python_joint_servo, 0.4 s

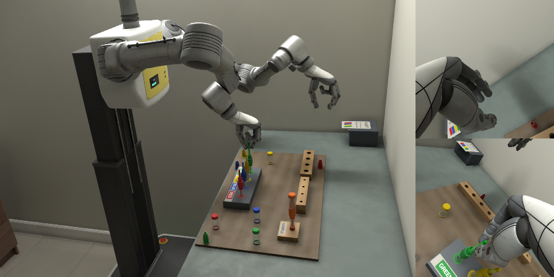R joints 95 46 -109 127 -144 58 -77, 490 -85 153, 0 0 -100, 94 35 0, 0, tips 17 39 134, 17 60 136, 7 47 78, -11 43 69. L joints 53 17 -35 92 19 -96 49, 741 61 257, 0 0 -100, -100 0 0, 30, tips 15 -28 134, 26 -73 135, 7 -74 135, -11 -44 71. Torso joints 851. Camera 770 -1354 793, -29 86 -42, 95 28 -10
right.servo_j([1.666, 0.811, -1.907, 2.213, -2.506, 1.010, -1.338])
right.gripper.move(0.000)
right.move_thumb(0.017, 0.039, 0.134)
right.move_index(0.017, 0.060, 0.136)
right.move_middle(0.007, 0.047, 0.078)
right.move_ring(-0.011, 0.043, 0.069)
left.servo_j([0.931, 0.294, -0.614, 1.608, 0.337, -1.675, 0.855])
left.gripper.move(0.030)
left.move_thumb(0.015, -0.028, 0.134)
left.move_index(0.026, -0.073, 0.135)
left.move_middle(0.007, -0.074, 0.135)
left.move_ring(-0.011, -0.044, 0.071)
torso.move(0.851)

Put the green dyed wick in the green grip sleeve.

right.servo_j([1.656, 0.806, -1.907, 2.209, -2.517, 1.014, -1.334])
right.move_thumb(0.017, 0.041, 0.134)
right.move_index(0.017, 0.058, 0.135)
left.gripper.move(0.029)
left.move_middle(0.007, -0.073, 0.135)
left.move_ring(-0.011, -0.043, 0.071)
